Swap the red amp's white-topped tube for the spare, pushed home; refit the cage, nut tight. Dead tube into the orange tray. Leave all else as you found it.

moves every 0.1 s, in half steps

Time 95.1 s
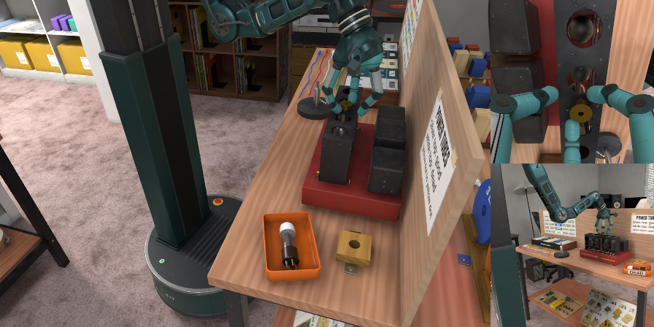C538 R551595420500600500436500577041t500472652i525514652m474515653e488560468

R531504536
R498502546m501499500
R477502549i493496499
R474502524i490494498
R482500486i494496499m499500500
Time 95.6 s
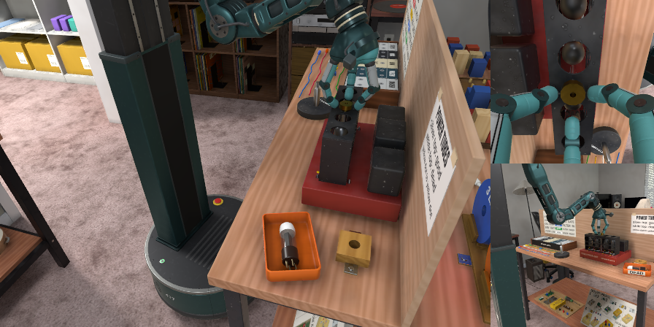C538 R549595426500600500436500577039t500472652i524514652m476514653e486562472

R492500475i499499500
R497502479
hold
Ri501501500
hold
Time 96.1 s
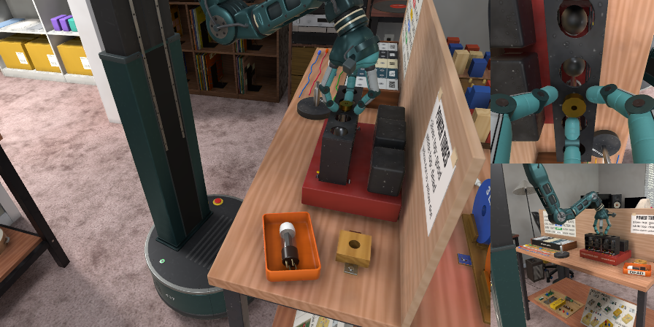C538 R548595423500600500436500577039t500472652i524514652m476514653e486562471

hold
R499500503
R498500501
hold
hold
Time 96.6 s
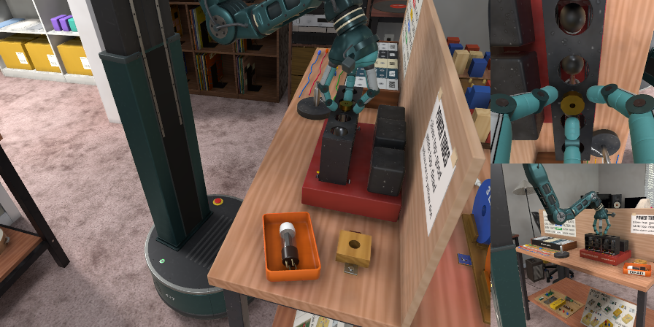C538 R548595423500600500436500577040t500472652i524514652m475514653e485562471

hold
hold
Rt500505500i496497500m505497500
Rt500510500i491495500m509495500
Rt500507498i491495497m509495497
